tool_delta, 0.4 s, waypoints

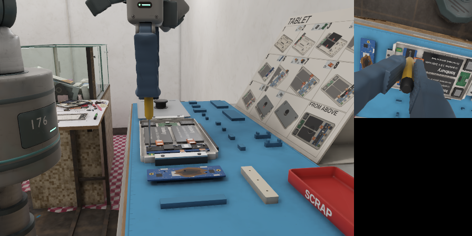R -46 81 460, 0 100 0, -6 0 100, 12. Base. Camera 203, 0 26 97, 100 0 0

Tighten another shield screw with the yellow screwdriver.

R495499503500499576491 B500500500
